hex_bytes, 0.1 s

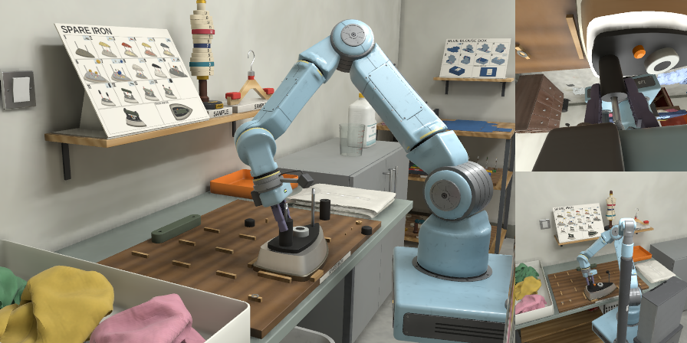R 58 380 1151, 33 94 -12, 33 1 94, 31. Base. Camera 513, 0 22 98, 100 0 0

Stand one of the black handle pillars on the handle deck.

8008008008008008005CF800800800
